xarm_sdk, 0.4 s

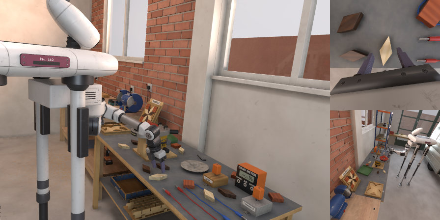R 656 -49 66, 30 -3 -95, -8 -100 0, 64. Base. Camera -310 -927 646, 73 66 -19, 68 -73 9
arm.set_servo_cartesian([655.6, -49.1, 66.2, 179.8, -17.6, -4.3])
arm.set_gripper_position(495)
base.move(0.0, 0.0, 0.0)

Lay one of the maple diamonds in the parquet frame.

arm.set_servo_cartesian([655.5, -49.0, 35.5, 179.7, -17.8, -4.4])
